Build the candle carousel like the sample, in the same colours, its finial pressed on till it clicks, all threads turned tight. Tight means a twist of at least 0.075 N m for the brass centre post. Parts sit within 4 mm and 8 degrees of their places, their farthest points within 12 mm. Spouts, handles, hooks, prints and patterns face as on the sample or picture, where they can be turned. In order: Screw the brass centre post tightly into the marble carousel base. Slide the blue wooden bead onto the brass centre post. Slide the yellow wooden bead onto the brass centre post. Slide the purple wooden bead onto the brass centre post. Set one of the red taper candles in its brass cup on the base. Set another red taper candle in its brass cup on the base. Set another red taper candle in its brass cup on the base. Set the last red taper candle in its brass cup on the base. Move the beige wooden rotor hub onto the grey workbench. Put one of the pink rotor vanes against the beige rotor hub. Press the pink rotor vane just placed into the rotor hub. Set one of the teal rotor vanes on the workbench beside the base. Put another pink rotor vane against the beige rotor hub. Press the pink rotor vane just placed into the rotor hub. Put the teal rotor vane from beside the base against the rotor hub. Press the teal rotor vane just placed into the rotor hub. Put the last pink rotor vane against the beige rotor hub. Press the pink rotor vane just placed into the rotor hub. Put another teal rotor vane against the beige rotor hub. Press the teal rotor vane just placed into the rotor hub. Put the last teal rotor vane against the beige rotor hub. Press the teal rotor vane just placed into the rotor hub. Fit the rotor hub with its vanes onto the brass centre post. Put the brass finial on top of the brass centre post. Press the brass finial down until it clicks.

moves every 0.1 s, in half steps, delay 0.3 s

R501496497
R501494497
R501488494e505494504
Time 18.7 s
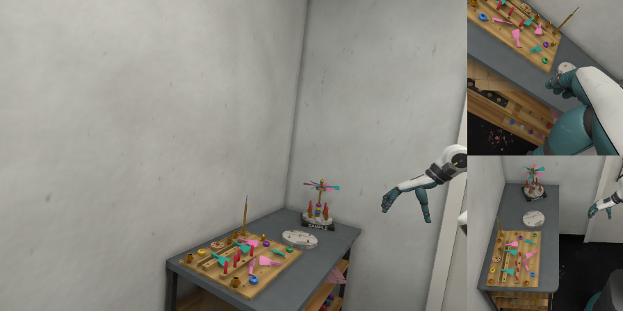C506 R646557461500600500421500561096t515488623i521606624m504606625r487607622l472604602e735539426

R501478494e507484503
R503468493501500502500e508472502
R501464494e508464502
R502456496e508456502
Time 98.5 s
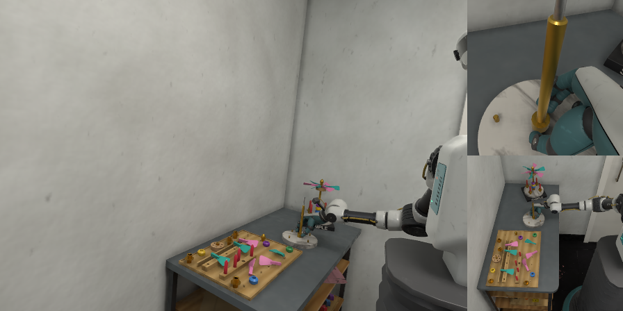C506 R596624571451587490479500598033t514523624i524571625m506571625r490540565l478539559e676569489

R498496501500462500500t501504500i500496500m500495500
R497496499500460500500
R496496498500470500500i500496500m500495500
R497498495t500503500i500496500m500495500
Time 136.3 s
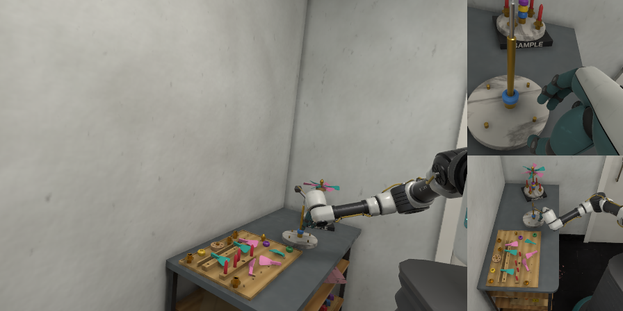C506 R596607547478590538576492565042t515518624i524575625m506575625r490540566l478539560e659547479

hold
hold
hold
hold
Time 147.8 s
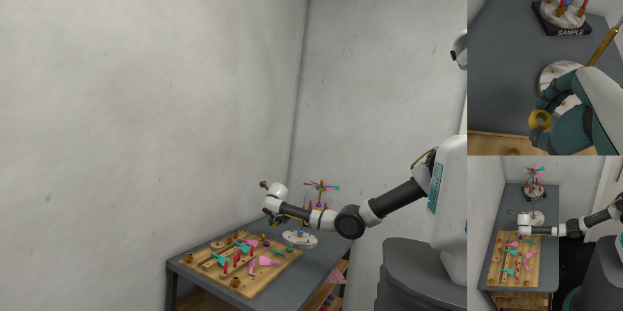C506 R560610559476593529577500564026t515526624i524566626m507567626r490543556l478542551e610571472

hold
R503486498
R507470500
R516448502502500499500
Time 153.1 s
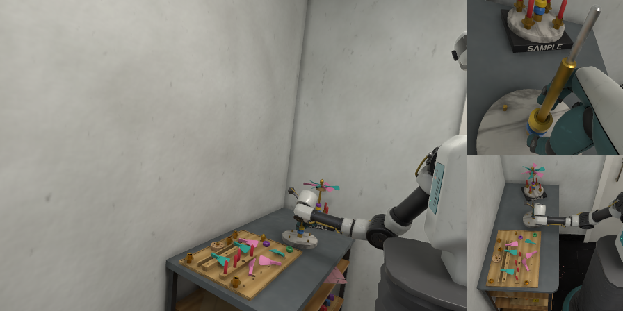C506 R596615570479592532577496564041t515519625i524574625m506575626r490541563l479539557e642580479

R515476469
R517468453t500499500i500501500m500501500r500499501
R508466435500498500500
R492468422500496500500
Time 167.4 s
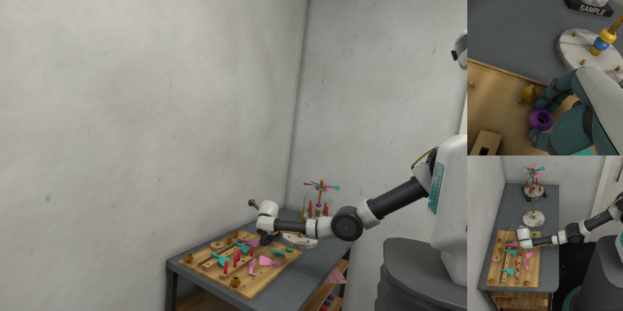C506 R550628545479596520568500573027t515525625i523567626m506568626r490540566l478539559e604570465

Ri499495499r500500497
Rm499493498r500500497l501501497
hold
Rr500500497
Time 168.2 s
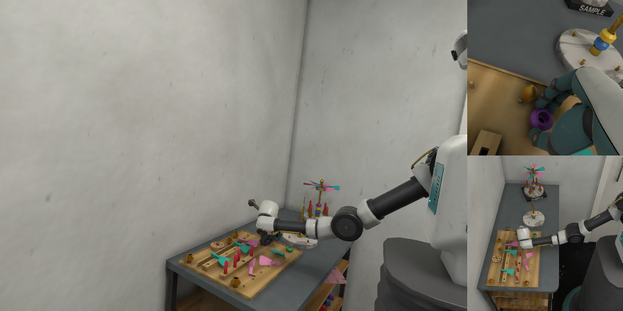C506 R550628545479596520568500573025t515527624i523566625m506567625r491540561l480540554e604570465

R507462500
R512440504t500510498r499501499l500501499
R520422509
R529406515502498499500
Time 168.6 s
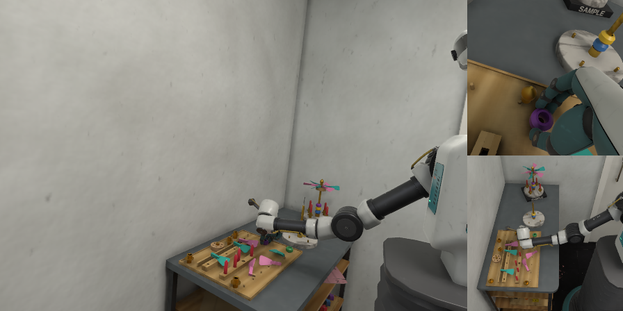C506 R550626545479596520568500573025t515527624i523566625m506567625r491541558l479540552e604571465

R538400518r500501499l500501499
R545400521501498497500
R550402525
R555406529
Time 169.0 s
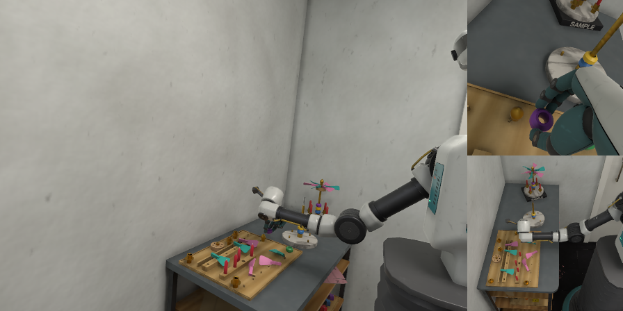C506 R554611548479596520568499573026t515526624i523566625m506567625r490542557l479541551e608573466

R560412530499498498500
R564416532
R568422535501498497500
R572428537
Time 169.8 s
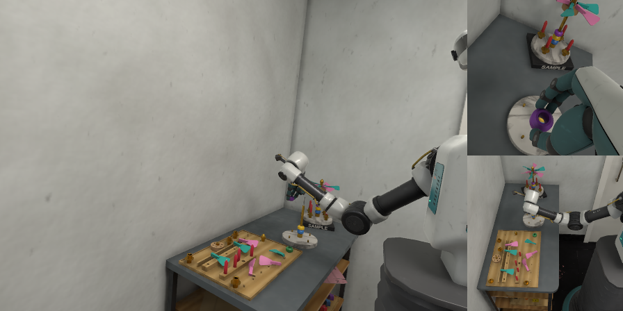C506 R578575561481596520566498575026t515526624i523566625m506567625r490542556l478542551e621570484

R541494519500498500500
R522504507
R508504502
hold
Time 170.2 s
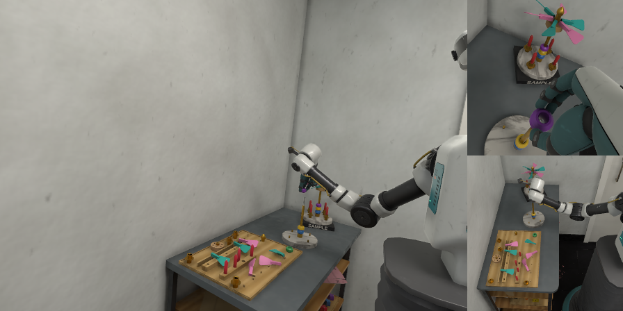C506 R593568569482596520566497575026t515526624i523566625m506567625r490542556l478542551e634566493

R501498497
hold
hold
R501504497504500502500
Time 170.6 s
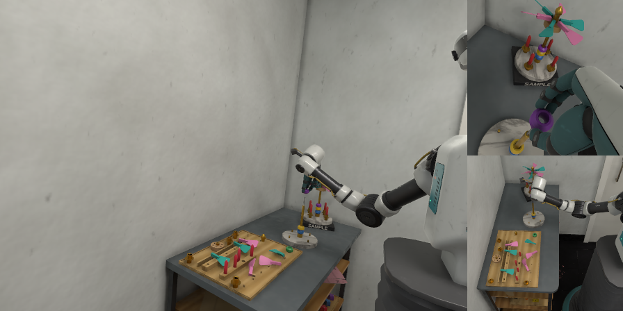C506 R595569571481596520565497576026t515526624i523566625m506567625r490542556l478542551e638566494

R502516496507500507500
R501538494508500509500
R502554496505500508500
R501558494
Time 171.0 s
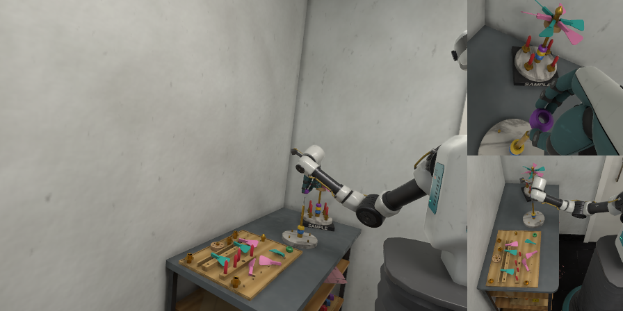C506 R595570571481596520565497576026t515526624i523566625m506567625r490542556l478542551e639566494

R501556497501500502500
R499560498
R501570497
R499580496
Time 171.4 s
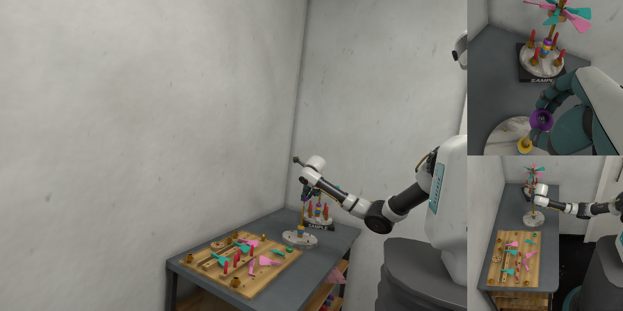C506 R596581571476594524565497576026t515526624i523566625m506567625r490542556l478542551e645571491

R501588497
R501578497
R501558497
R499534496
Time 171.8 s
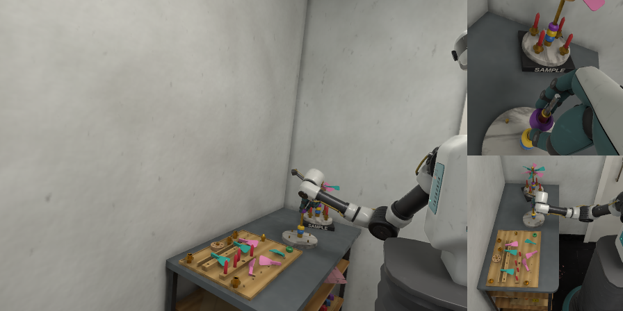C506 R595596571476594524565497576026t515526624i523566625m506567625r490542556l478542551e647576486

R501516497
R501504497
R501500497
hold
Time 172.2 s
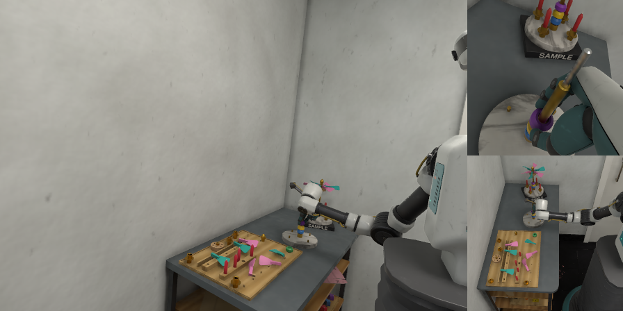C506 R595610571476594524565497576026t515527624i523566625m506567625r490542556l478542551e647579482

hold
Rt500508498m500496499r500501500
R501498497t500503500i500499500m500499500r500501500
Rt500499500i500501500m500501500r500499500
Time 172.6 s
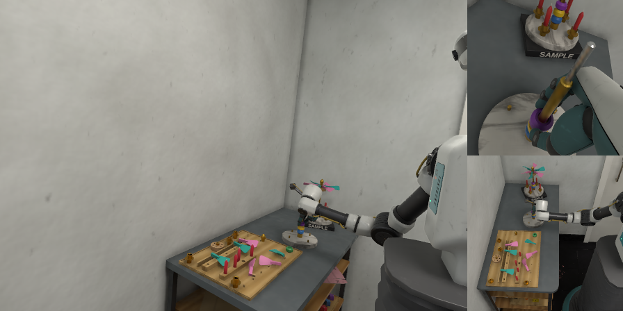C506 R595610571476594524565497576025t515527624i523566625m506567625r490542556l478542551e647579482

Rt500497500i500503500m500503500r500499500
Rt500495500i500505500m500505500
Rt500493500i500508500m500507500r500499504l501498502
Rt500495500i500505500m500504500l500498505
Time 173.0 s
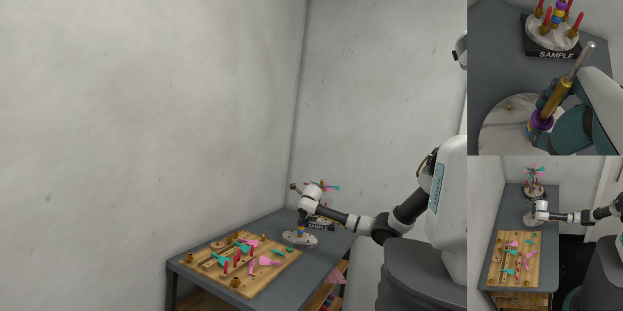C506 R595610571476594524565497576028t515525625i524567626m506568626r490542556l478542551e647579482

Rt500498500r500499507l500499504
Rr500499505l500499506
R501494497r500499504
R501492497l500500504
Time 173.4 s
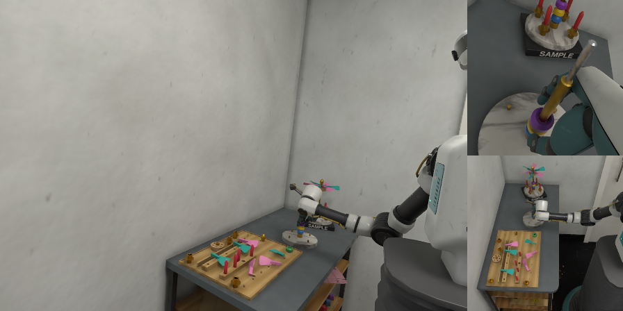C506 R595611571476594524565497576041t515519624i523574626m506575626r490541560l479540554e647579482

R506488494r500500502l500500502
R512484485
R520476475500496500500
R524470463500490500500t500505500i500494500m500495500
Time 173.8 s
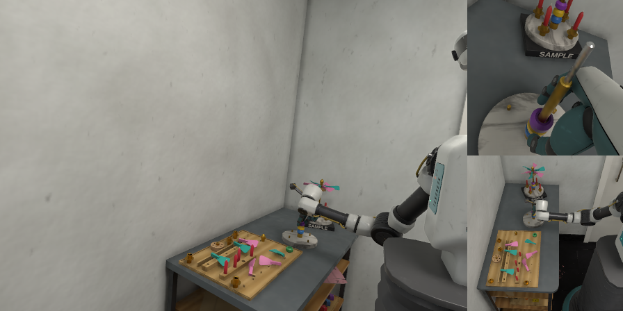C506 R596610570476594524565497576040t515519624i523574626m506575626r490540564l478539559e647579482

R519470452500482500500
R511474443499476498500t500505500m500495500
R496478436498468497500t500505500i500495500m500494500
R482484435498464497500t500504500
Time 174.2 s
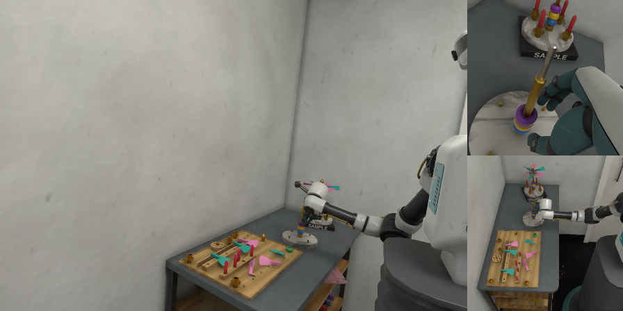C506 R599606565475594523562497579036t515521625i524571626m506572626r490540566l478539560e655579482

R474490438499462498500t500504499i500497499m500498499
R468492440499460498500t499500500i500499500m500499500
R465494439499460498500t500501500
R462494441497460499500
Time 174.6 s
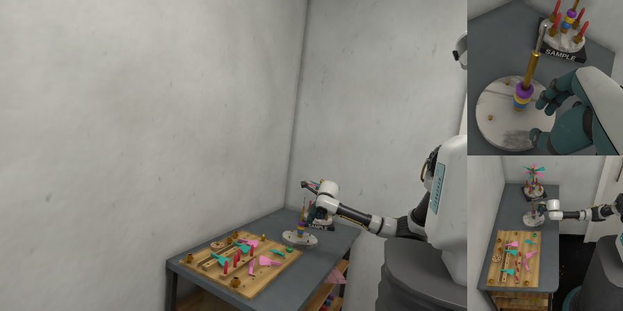C506 R598602552472595516542497591024t515527625i524566626m506566626r490540566l478539560e667580480

R460496442498460497500t500501500
R457496445499462498500
R454496444499462498500
R455496446499462498500
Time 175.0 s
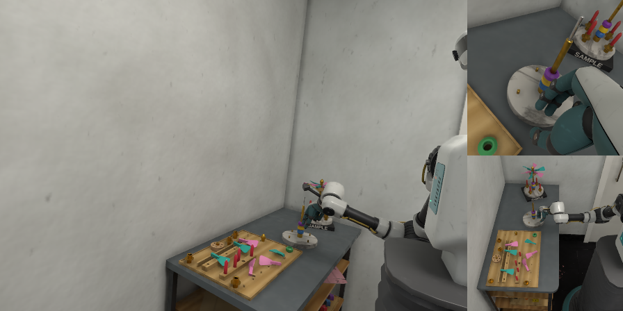C506 R591601539470595507514497599022t515528624i523565626m506565626r490540566l478539560e670582476

R456496447501462497500
R454498448501460497500
R453498450501460497500
R450498449501462497500
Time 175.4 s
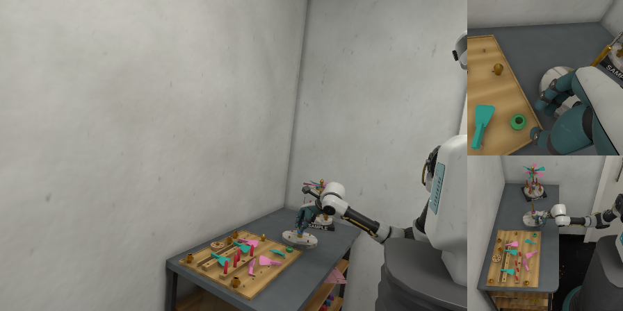C506 R582601527471596498486498599022t515528624i523565626m506565626r490540566l478539560e666586469

R450500449499462498500
R450500449499460498500
R451500451502460499500
R449500452502462499500
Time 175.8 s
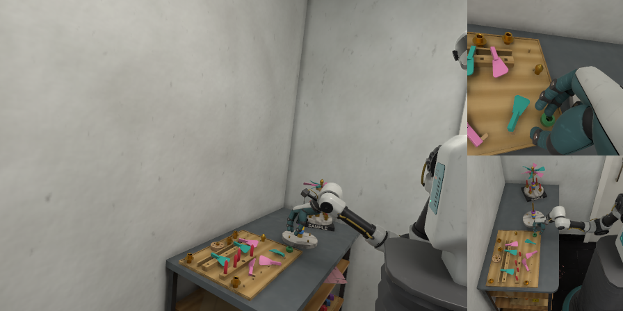C506 R572601517475596490458498591022t515528624i523565626m506565626r490540566l478539560e659590463

R447500451502462499500
R447500451502460499500
R447502451501460497500
R446502454501462497500
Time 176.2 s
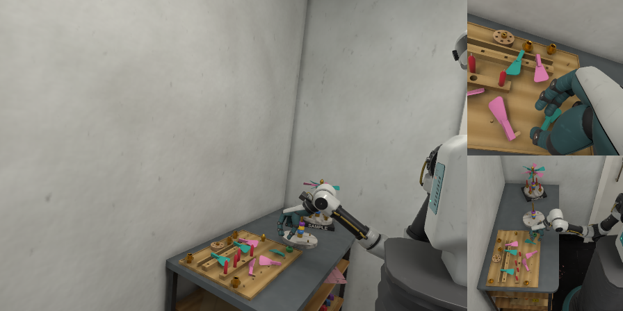C506 R562602506480597484434498575022t515528624i523565626m506565626r490540566l478539560e649592457

R444502455502462499500
R444502455503462501500
R444502455503460501500
R446502457502462499500
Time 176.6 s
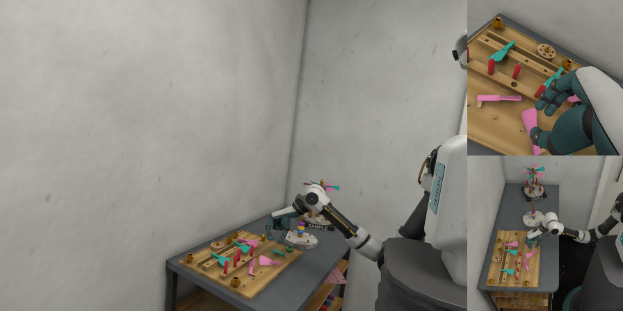C506 R551603497486597480416499554022t515528624i523565626m506565626r490540566l478539560e637591452

R444504458503462498500
R441504457504462499500
R441506460503462501500
R440506463502462499500
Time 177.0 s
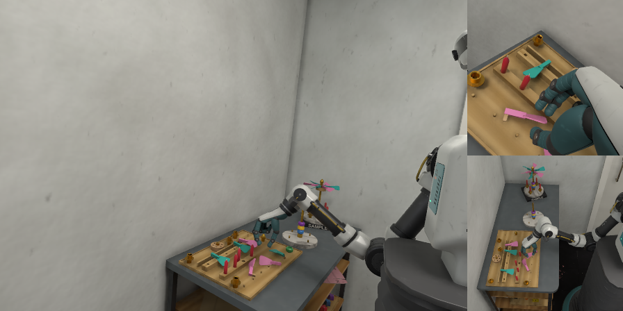C506 R539604488493598479404499528022t515528624i523565626m506565626r490540566l478539560e626589448

R442506466502462499500
R440508467503462501500
R438510471503462501500
R439510476503462501500
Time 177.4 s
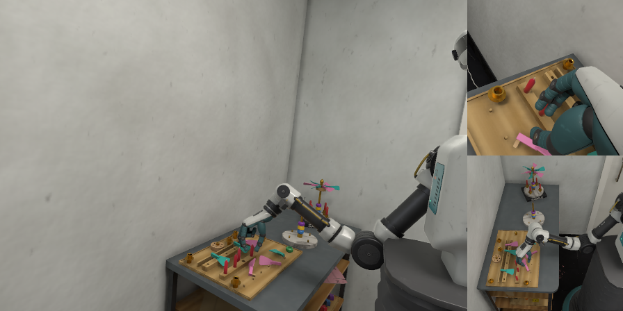C506 R526606480500598480400500500022t515528624i523565626m506565626r490540566l478539560e613583447

R442510485504466502500
R452510488502472503500
R467508493501480502500
R481504496501488502500
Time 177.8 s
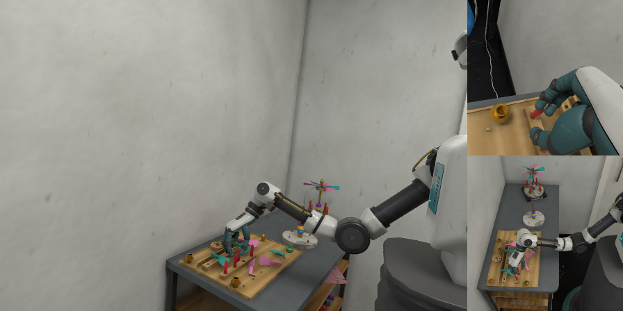C506 R514609475506598482404500472022t515528624i523565626m506565626r490540566l478539560e601574449

hold
hold
R501498497500500500500
R501498497
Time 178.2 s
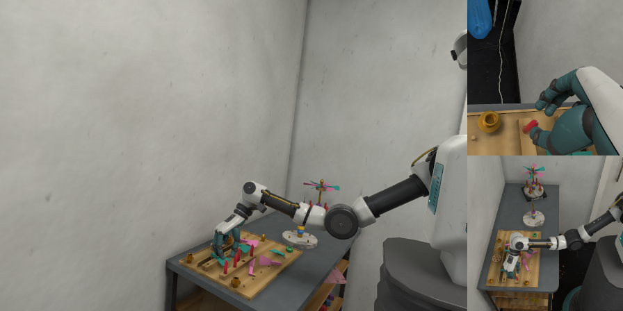C506 R507611474507598484409499459022t515528624i523565626m506565626r490540566l478539560e593565453

hold
hold
R502508499
R503520498
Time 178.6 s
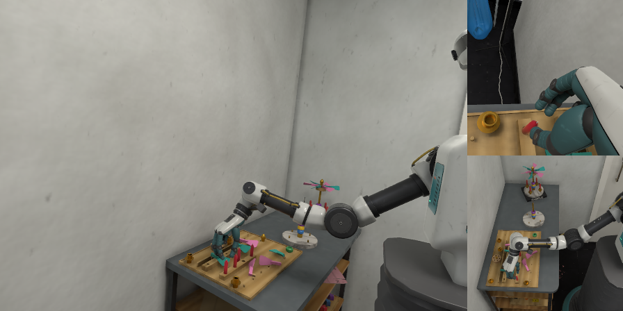C506 R507611474507598484409499459022t515528624i523565626m506565626r490540566l478539560e592564453

R502534496
R501540497502500499500i500499500m500499500
R501532497t500505499i500497499m500497499
R501518497t500502500i500498500m500498500
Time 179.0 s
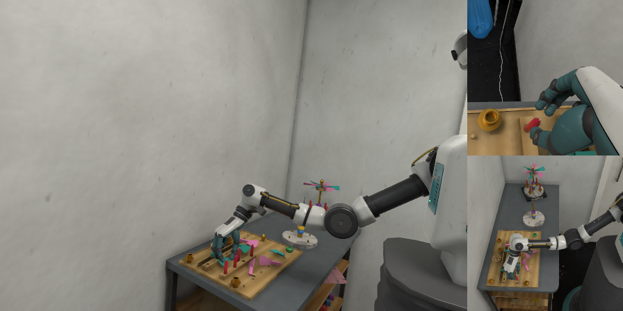C506 R507615474507598484409499459022t515528624i523565626m506565626r490540566l478539560e593565453

R501506497t500504499i500498499m500498499
Rt500498500i500501500m501500500
Rt500503499i500498499m500498499
Rt500502501i500497501m500496501
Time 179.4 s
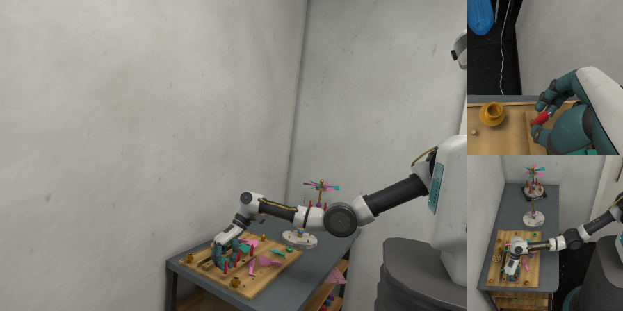C506 R507621474508598484409500459017t515531624i523563625m506563625r490540566l478539560e592564454

hold
Rt500502501i500497501m500496501
Rt500504500i500494500m500494500
Rt500505500i500493500m500494500
Rt500503500i500493500m500494500
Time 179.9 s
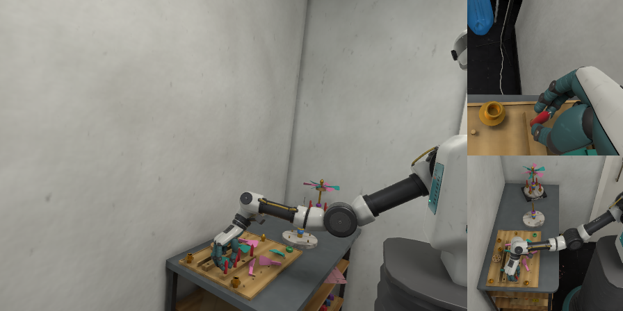C506 R507621474507598484409500459012t515533624i524560626m506560626r490540566l478539560e592564454

Rt500504499i500498499m500498499
Rt500509497i499497498m500497497r500500499l501500499
Rt501514495i499496497m500496496r500500497l501500497
Rm500495497
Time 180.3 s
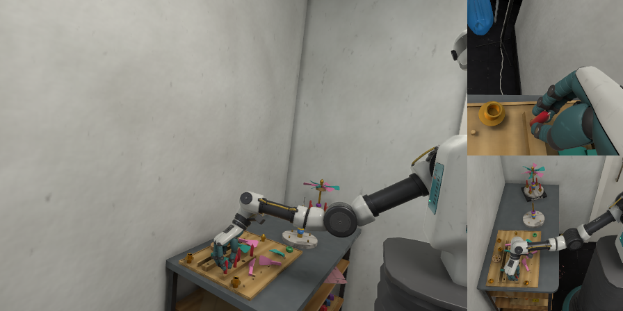C506 R507621474507598484409500459007t515534625i524556627m506555627r490540566l478539560e592564454

Ri498493497m499493497r500500497
Rt501511497m499492497r500500497l501500497
Ri498493498
Rm500493497r500500497
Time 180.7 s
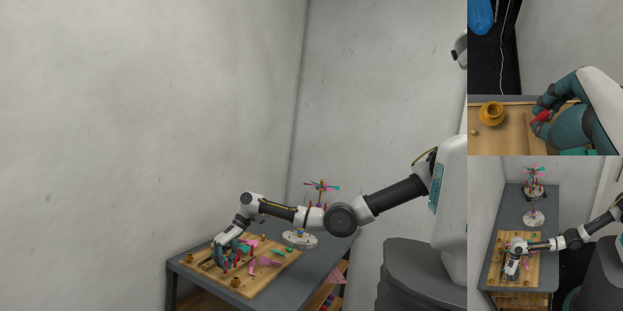C506 R507621474507598484409500459005t515537624i524556626m507556626r491540563l479539557e592564454

Rr499500497l500500498
hold
R501494497
R501490497t501512496r500501498l500501499
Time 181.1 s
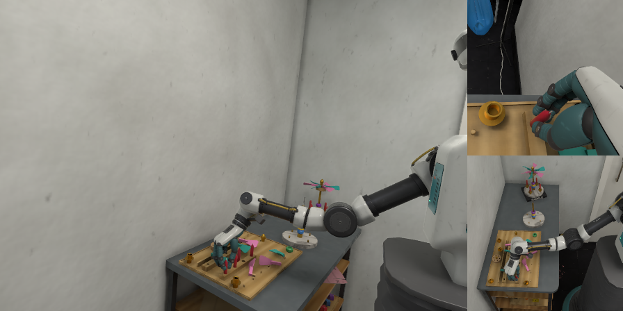C506 R507621474507598484409500459005t516536625i524556626m506555626r491540560l480539554e592564454

R502480496500498500500
R504470495500496500500
R506460491498490501500r500502499l500501499
R511450483498482501500
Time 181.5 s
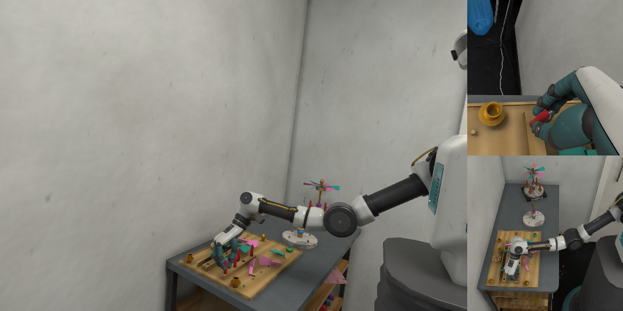C506 R507621474507598484409500459005t516536625i524556626m506555626r490540558l479539553e592564454

R517448475499472503500
R523452466499466503500
R529466460498462504500r499501499l500501499
R530480459497464502500
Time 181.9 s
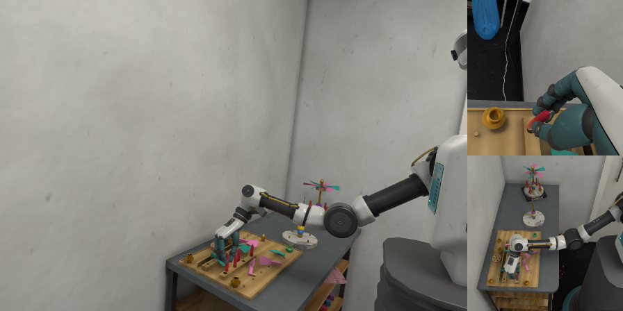C506 R508613473508598484412499453005t516536625i524556626m506555626r490542556l478541552e592564454

R526498464498470501500
R519508474498478501500
R511512483498488501500
R505510492
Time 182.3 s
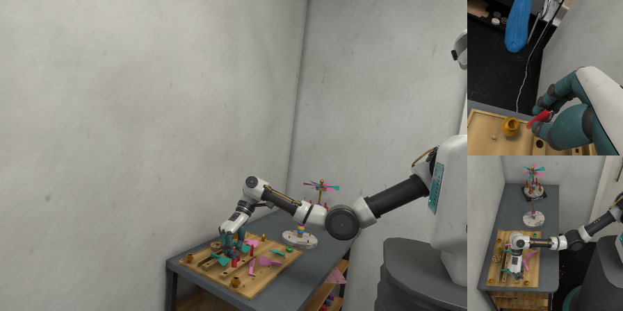C506 R513607465509599485427496432005t516536625i524556626m506555626r490543556l478542551e593565451

R502506496
hold
hold
hold
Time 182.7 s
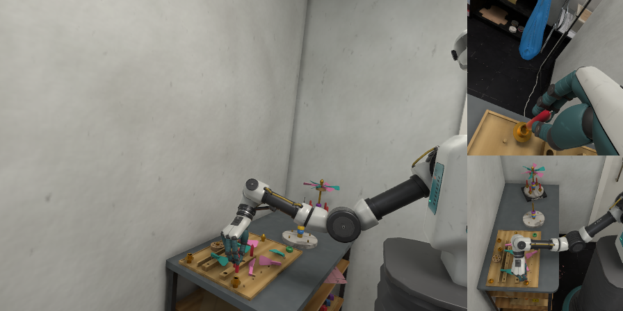C506 R516609462510598485435495425005t516536625i524556626m506555626r490543556l478542551e593566450

R502508496501500502500
R502518496502500503500
R502520496502500503500
R501512497
R501508497
